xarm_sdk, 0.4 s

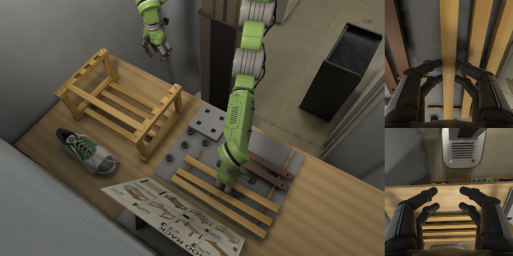R 222 -155 145, 0 0 -100, 0 100 0, 42, tips 18 -29 147, 18 29 147, -18 29 147, -18 -28 147. L 517 375 41, -1 1 -100, 100 2 -1, 20, tips 18 17 146, 18 -18 146, -18 -18 145, -18 18 145. Base. Camera 835 484 1024, -39 -31 -87, -56 83 -4
right.set_servo_cartesian([222.1, -155.1, 144.9, 180.0, 0.1, 180.0])
right.set_gripper_position(283)
right.move_thumb(18.4, -29.1, 147.0)
right.move_index(18.4, 28.8, 146.6)
right.move_middle(-18.4, 28.8, 146.8)
right.move_ring(-18.4, -28.5, 146.7)
left.set_servo_cartesian([516.5, 375.3, 40.8, -179.6, -0.4, 91.4])
left.set_gripper_position(134)
left.move_thumb(18.4, 17.4, 145.7)
left.move_index(18.4, -18.4, 145.8)
left.move_middle(-18.4, -17.9, 145.5)
left.move_ring(-18.4, 18.0, 145.3)
base.move(0.0, 0.0, 0.0)

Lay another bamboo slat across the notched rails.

right.set_servo_cartesian([221.9, -155.2, 144.9, 180.0, 0.1, 180.0])
right.set_gripper_position(282)
right.move_index(18.4, 29.6, 146.6)
right.move_middle(-18.4, 28.6, 146.9)
right.move_ring(-18.4, -28.1, 146.8)
left.set_servo_cartesian([517.7, 364.5, 114.5, -179.5, -0.3, 91.4])
left.set_gripper_position(34)
left.move_thumb(18.4, -2.5, 136.7)
left.move_index(18.4, 10.5, 131.8)
left.move_middle(-18.4, 10.0, 132.5)
left.move_ring(-18.4, -9.0, 133.3)
